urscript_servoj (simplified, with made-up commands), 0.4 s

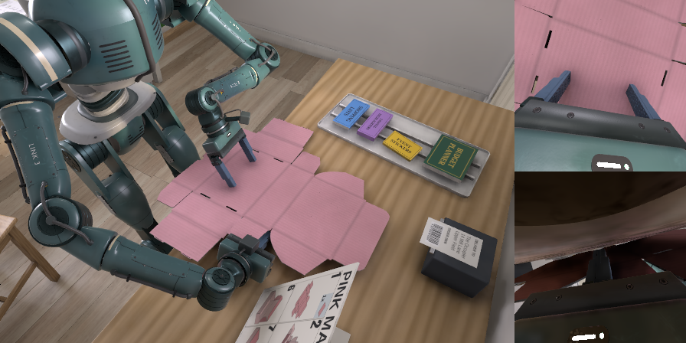R joints 53 33 -67 54 133 -68 81, 542 -119 21, -2 91 -42, -100 -2 0, 0. L joints 47 21 -82 120 17 -99 91, 389 16 37, 55 -4 -84, 6 -99 9, 100. Torso joints 387. Base. Camera 753 -505 744, -34 57 -75, 85 52 0
right: servoj([0.9189, 0.5698, -1.1627, 0.9359, 2.3298, -1.1809, 1.4098])
right: rq_move(255)
left: servoj([0.8248, 0.3629, -1.4264, 2.0930, 0.3043, -1.7223, 1.5895])
left: rq_move(23)
set_torso([0.387])
set_base([0.000, 0.000, 0.0000])

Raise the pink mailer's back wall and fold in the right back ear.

right: servoj([0.9196, 0.5679, -1.1627, 0.9320, 2.3301, -1.1825, 1.4089])
left: servoj([0.8525, 0.3007, -1.5174, 1.9670, 0.2056, -1.6643, 1.5282])
left: rq_move(0)
set_base([0.000, 0.000, 0.0001])
